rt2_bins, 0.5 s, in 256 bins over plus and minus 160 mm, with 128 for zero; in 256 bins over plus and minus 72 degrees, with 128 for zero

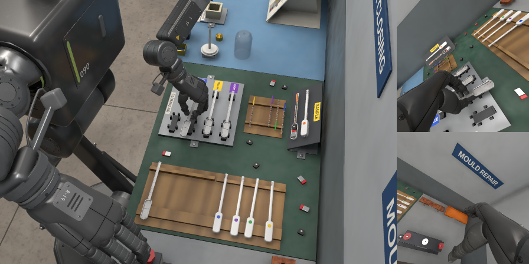R 311 -383 494, 0 0 -100, 100 0 0, 96, tips 15 -12 123, 21 106 124, 4 106 125, -13 107 122, -28 104 102. L 204 204 55, -10 -4 -99, -98 -17 10, 4, tips 15 -36 124, 24 -54 126, 6 -55 125, -10 -41 59, -21 -41 53. Base. Camera 532 -590 1102, -22 56 -80, 93 36 0

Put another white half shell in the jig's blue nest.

0 127 128 128 128 128 128 0 128 128 128 128 128 128 128 128 128 128 128 128 128 128 128 124 155 119 130 116 128 255 128 128 128 128 128 128 128 128 128 128 128 128 128 128 128 128 128 128
